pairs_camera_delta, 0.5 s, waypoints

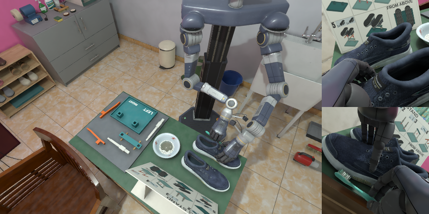R 353 202 1096, -8 76 65, -56 51 -66, 4, tips 16 35 124, 22 55 125, 4 53 125, -12 51 121, -28 52 109. L 337 255 1011, -31 37 87, 54 -69 48, 71, tips 16 -1 124, 21 -86 125, 4 -89 125, -12 -91 122, -26 -88 109. Base. Camera 1039, -5 -60 -80

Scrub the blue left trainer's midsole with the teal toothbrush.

R: position x=-60 y=-7 z=+9 rotation rx=+0.1 ry=+0.0 rz=+0.0 grip=-4 thumb thumb_x=+2 thumb_y=+32 thumb_z=-15 index index_x=-2 index_y=-16 index_z=-7 middle middle_x=+0 middle_y=-9 middle_z=-5 ring ring_x=+1 ring_y=-5 ring_z=-2 | L: position x=+2 y=+1 z=+5 rotation rx=+0.0 ry=+0.3 rz=+0.4 grip=-15 thumb thumb_x=-10 thumb_y=-37 thumb_z=-5 index index_x=+0 index_y=+20 index_z=-2 middle middle_x=+0 middle_y=+9 middle_z=-1 ring ring_x=+0 ring_y=+5 ring_z=+0 little little_x=+1 little_y=+7 little_z=+1 | base forward=+0 left=+0 turn_left=+0.0
